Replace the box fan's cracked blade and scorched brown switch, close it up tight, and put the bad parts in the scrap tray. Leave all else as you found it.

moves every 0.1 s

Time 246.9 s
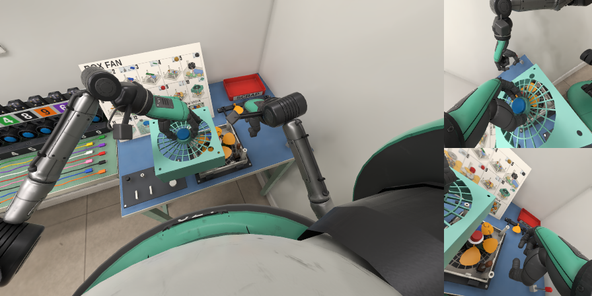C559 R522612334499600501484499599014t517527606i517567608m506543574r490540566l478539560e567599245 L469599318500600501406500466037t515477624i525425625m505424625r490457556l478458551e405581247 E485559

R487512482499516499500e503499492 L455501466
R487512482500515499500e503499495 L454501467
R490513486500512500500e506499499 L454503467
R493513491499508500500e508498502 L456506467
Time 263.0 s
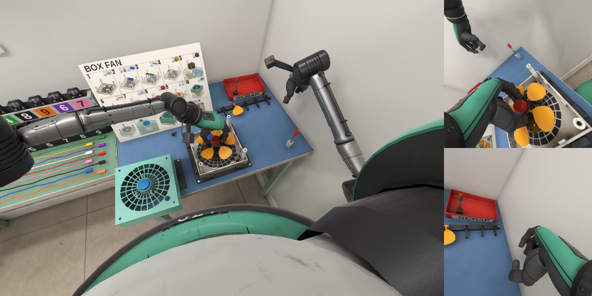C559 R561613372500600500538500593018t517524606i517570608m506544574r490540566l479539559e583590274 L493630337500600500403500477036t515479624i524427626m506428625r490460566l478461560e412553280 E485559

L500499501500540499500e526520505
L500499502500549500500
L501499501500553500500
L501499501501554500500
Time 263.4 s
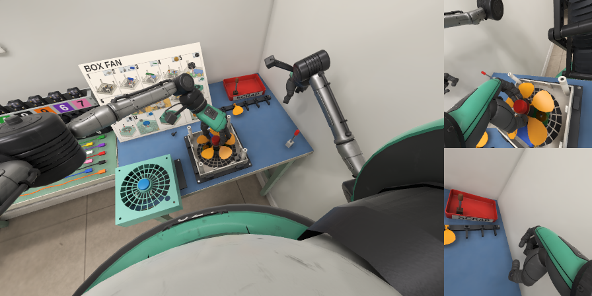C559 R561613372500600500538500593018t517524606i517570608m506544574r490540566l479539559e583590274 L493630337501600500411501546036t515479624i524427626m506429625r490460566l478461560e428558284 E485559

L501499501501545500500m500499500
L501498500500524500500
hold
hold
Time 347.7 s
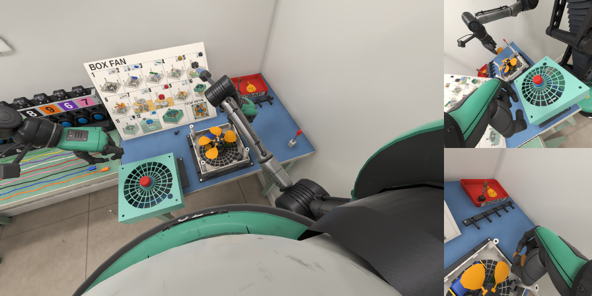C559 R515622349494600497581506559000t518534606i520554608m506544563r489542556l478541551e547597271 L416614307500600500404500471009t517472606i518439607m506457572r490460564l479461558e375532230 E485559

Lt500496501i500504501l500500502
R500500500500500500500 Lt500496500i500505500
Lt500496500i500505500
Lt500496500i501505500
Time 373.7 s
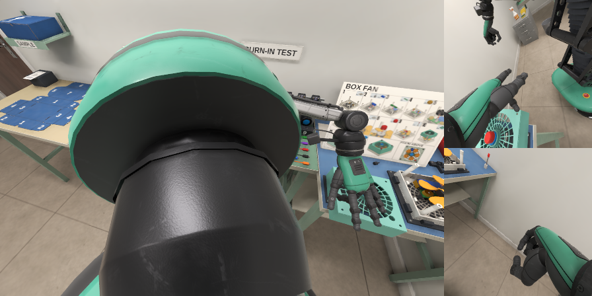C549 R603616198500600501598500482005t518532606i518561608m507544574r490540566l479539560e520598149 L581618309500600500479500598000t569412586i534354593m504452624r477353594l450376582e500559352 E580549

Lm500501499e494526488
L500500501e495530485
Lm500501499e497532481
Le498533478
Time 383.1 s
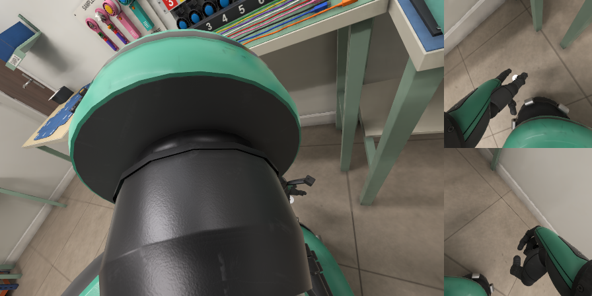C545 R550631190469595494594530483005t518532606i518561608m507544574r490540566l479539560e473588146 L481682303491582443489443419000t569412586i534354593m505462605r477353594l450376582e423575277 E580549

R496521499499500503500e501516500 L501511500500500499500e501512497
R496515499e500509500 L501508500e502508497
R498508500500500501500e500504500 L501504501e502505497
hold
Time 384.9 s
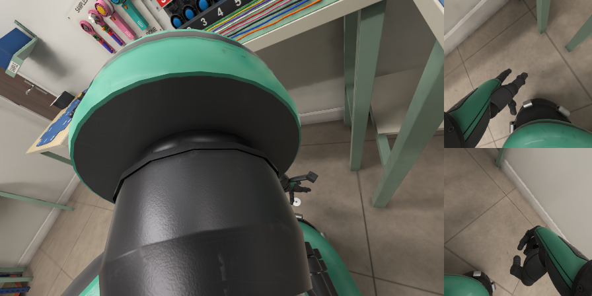C545 R546631189467594493593532484005t518532606i518561608m507544574r490540566l479539560e471587145 L479679302492582443489443419000t569412586i534354593m505462605r477353594l450376582e421573275 E580549

hold
R500500500 L492512499500496500500e499500508
L484526497499492501500e499500516
L477538496499489501500e502503521
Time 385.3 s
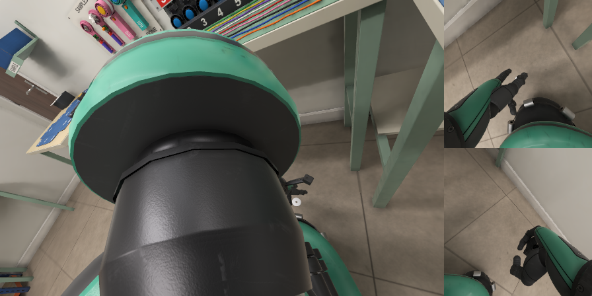C545 R546631189467594493593532484005t518532606i518561608m507544574r490540566l479539560e471588145 L475687301496581442495442419000t569412586i534354593m505462605r477353594l450376582e421574278 E580549

L474543496499487501500e505506523
L475545496500486501500e510510524
L480542497500488501500e515515517
L487538498500493501500e519518508
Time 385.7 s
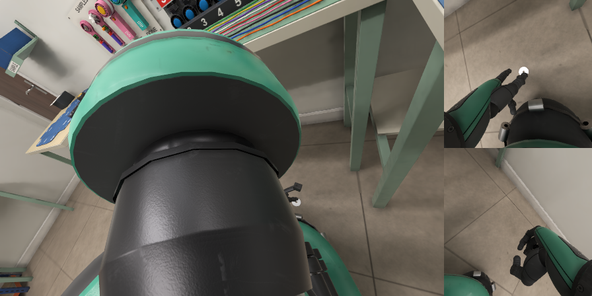C545 R546631189467594493593532484005t518532606i518561608m507544574r490540566l479539560e471587145 L465706300506581441511441420000t569412586i534354593m505462605r477353594l450376582e425578287 E580549

L493535498
L497533499
L499532499
L500530499
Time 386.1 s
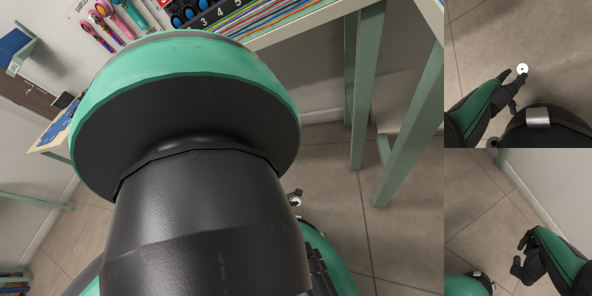C545 R546631189467594493593532484005t518532606i518561608m507544574r490540566l479539560e471587145 L464720300506581441512441420000t569412586i534354593m505462605r477353594l450376582e436587289 E580549

L500526499
L500515499
L500505500
hold
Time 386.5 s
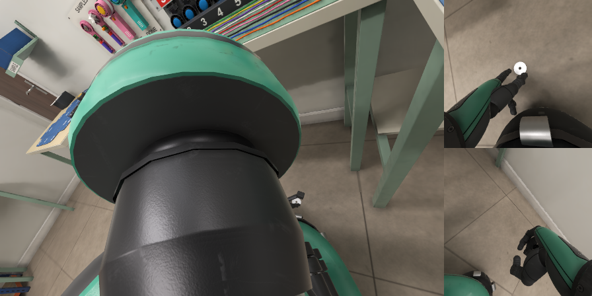C545 R546631189467594493593532484005t518532606i518561608m507544574r490540566l479539560e471587145 L464725300506581442512441420000t569412586i534354593m505462605r477353594l450376582e444591291 E580549

L499500500
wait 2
L508500503
L517501506
L522502507
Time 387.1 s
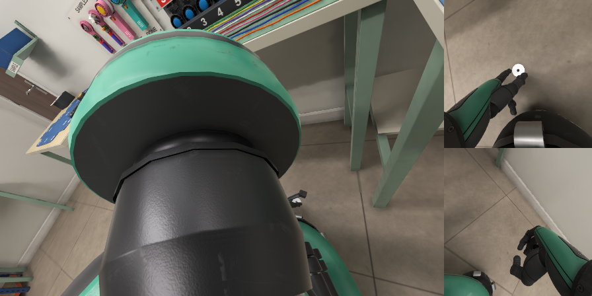C545 R546631189467594493593532484005t518532606i518561608m507544574r490540566l479539560e471587145 L467725301506581442512441420000t569412586i534354593m505462605r477353594l450376582e446592291 E580549

L521502507
L520503506
L518506505
L512510503
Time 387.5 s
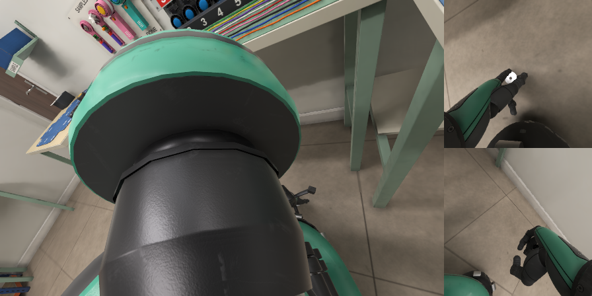C545 R546631189467594493593532484005t518532606i518561608m507544574r490540566l479539560e471587145 L476727304506581442512441420000t569412586i534354593m505462605r477353594l450376582e452595292 E580549

L505512501
L501508501500501500500
hold
hold
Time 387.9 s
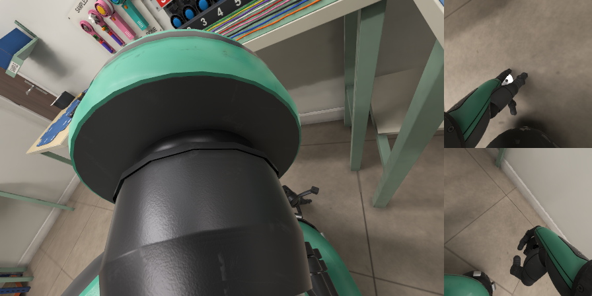C545 R546631189467594493593532484005t518532606i518561608m507544574r490540566l479539560e471587145 L477730304506581442512441420000t569412586i534354593m505462605r477353594l450376582e459597293 E580549

hold
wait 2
L500501499
L500502499
L500503500
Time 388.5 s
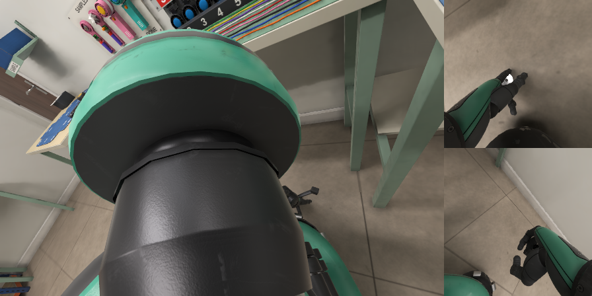C545 R546631189467594493593532484005t518532606i518561608m507544574r490540566l479539560e471587145 L477731304506581442512441420000t569412586i534354593m505462605r477353594l450376582e460597293 E580549

hold
L500502500
L500502500
L501502500
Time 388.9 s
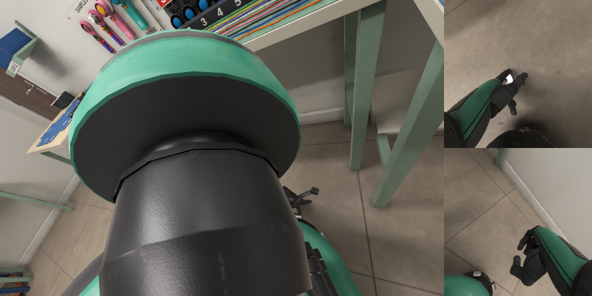C545 R546631189467594493593532484005t518532606i518561608m507544574r490540566l479539560e471587145 L477732304506581442512441420000t569412586i534354593m505462605r477353594l450376582e463597294 E580549

L500502500
L500502500
L500502500
L500499500
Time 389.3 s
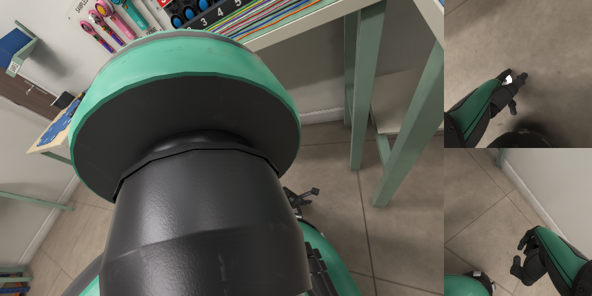C545 R546631189467594493593532484005t518532606i518561608m507544574r490540566l479539560e471588146 L477733304506581442512442419000t569412586i535354593m505462605r477353594l450376582e466598294 E580549

hold
hold
hold
hold
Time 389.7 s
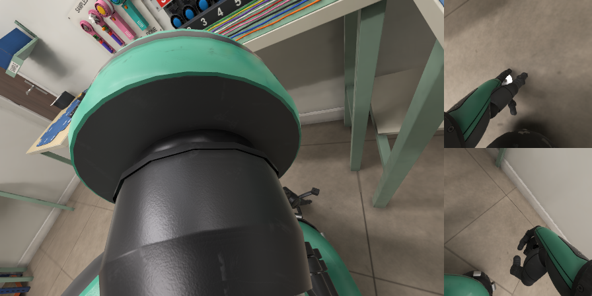C545 R546631189467594493593532484005t518532606i518561608m507544574r490540566l479539560e471587145 L477733304505582442512442419000t569412586i535354593m505462605r477353594l450376582e465598294 E580549

hold
L500498499498500499500
L500496499
L500497498
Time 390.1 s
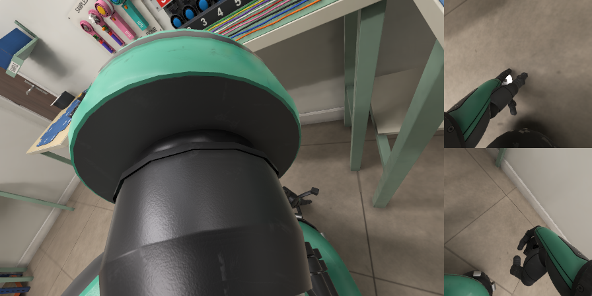C545 R546631189467594493593532484005t518532606i518561608m507544574r490540566l479539560e471587145 L477732304506581442511441420000t569412586i535354593m505462605r477352594l450376582e463597294 E580549

L501498496
L501499495
L501499495
L501500495
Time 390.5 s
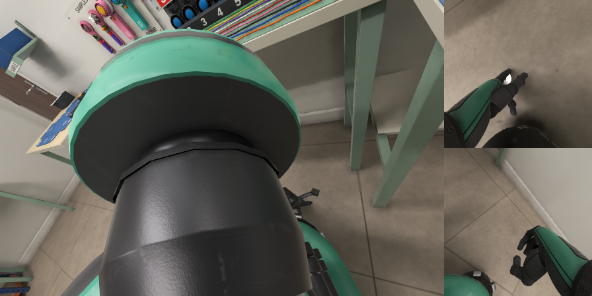C545 R546631189467594493593532484005t518532606i518561608m507544574r490540566l479539560e471587145 L477732302506581441511441420000t569412586i535354593m505462605r477352594l450376582e462597293 E580549

L501500495
L500501496
L500501497
hold
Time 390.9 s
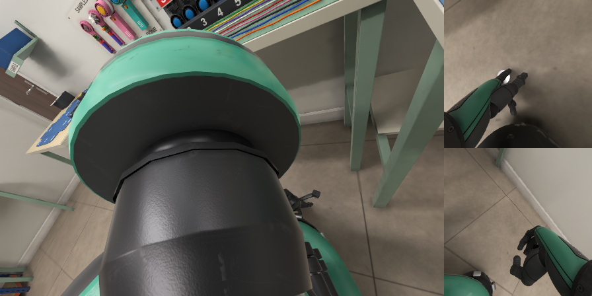C545 R546631189467594493593532484005t518532606i518561608m507544574r490540566l479539560e471587145 L478732301506581441511441420000t569412586i535354593m505462605r477352594l450376582e462597292 E580549

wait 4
Li496502503
hold
Li496502503
Li496503504
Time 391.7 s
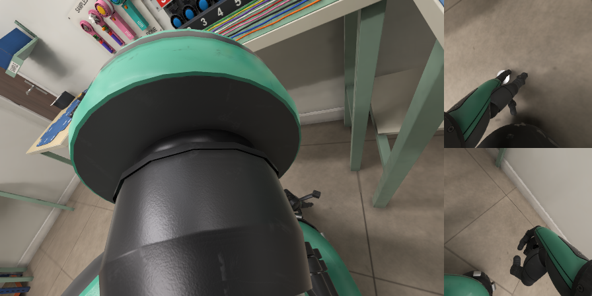C545 R546631189467594493593532484005t518532606i518561608m507544574r490540566l479539560e471587145 L478732301506581441511441420000t569412586i531355595m505462605r477352594l450376582e462598292 E580549

L500500499499499500500i496503504
Li496503504
Li496502503
L499500499499500500500i496501501
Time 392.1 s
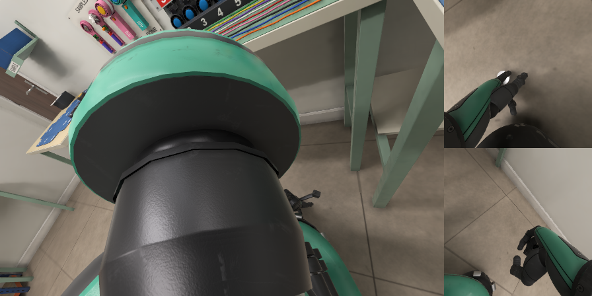C545 R546631189467594493593532484005t518532606i518561608m507544574r490540566l479539560e471587146 L478732301506581442511441420000t569412586i530356597m505462605r476352594l450376582e463598292 E580549

Li496498498
hold
hold
L499499499i496498498
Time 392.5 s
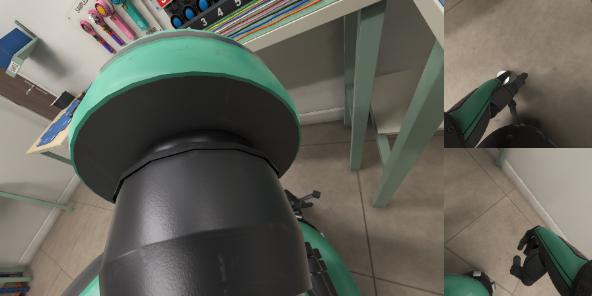C545 R546631189467594493593532484005t518532606i518561608m507544574r490540566l479539560e471588146 L478733301506581442511442420000t569412586i529355596m505462605r476352594l450376582e463598292 E580549

hold
hold
Li496498498
L499498499
